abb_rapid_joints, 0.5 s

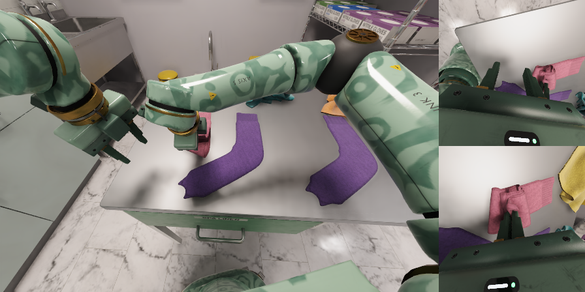R joints 116 11 -97 108 -147 111 -17, 531 -5 889, 49 -9 -87, 85 -17 50, 4. L joints 118 44 -85 122 132 -108 -16, 470 138 940, 13 -11 -99, 76 -63 17, 49. Torso joints 179. Base. Head -12 50. Camera 217 -16 1206, 63 -13 -77, -21 -98 0
T_ROB_R: MoveAbsJ [116.2,10.9,-97.2,107.8,-147.3,111.4,-17.4], vmax, fine, tool0;
T_ROB_R: g_MoveTo 3.6;
T_ROB_L: MoveAbsJ [117.6,43.5,-85.0,121.7,132.1,-107.9,-15.9], vmax, fine, tool0;
T_ROB_L: g_MoveTo 48.6;
Set_torso [179.2];
Set_base [0.0,0.0,0.0];
Set_head [-12.0,50.0];

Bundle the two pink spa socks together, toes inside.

T_ROB_R: MoveAbsJ [117.8,10.1,-99.2,109.1,-147.0,110.2,-14.3], vmax, fine, tool0;
T_ROB_R: g_MoveTo 2.0;
T_ROB_L: MoveAbsJ [117.8,43.5,-85.0,121.7,132.3,-108.0,-15.8], vmax, fine, tool0;
Set_torso [178.2];
Set_base [0.0,0.1,0.0];
